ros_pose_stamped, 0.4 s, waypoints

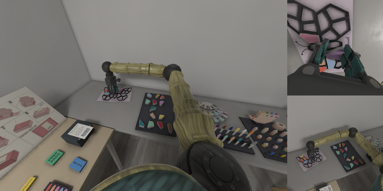R 845 -281 867, -1 0 -100, -44 90 0, 47. Base. Head -39 39. Camera 118 -54 1388, 61 -49 -62, -62 -78 0
pose: {position: {x: 0.8445, y: -0.2811, z: 0.8665}, orientation: {x: 0.227, y: -0.974, z: -0.001, w: 0.003}}
gripper: {position: 0.0470}
base: {forward: 0.0000, left: 0.0000, turn_left: 0.000}
head: {pan: -0.672, tilt: 0.674}

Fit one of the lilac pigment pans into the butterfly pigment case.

pose: {position: {x: 0.8627, y: -0.2724, z: 0.8545}, orientation: {x: 0.088, y: -0.996, z: 0.001, w: -0.004}}
gripper: {position: 0.0388}
base: {forward: 0.0001, left: 0.0000, turn_left: 0.000}
head: {pan: -0.671, tilt: 0.674}
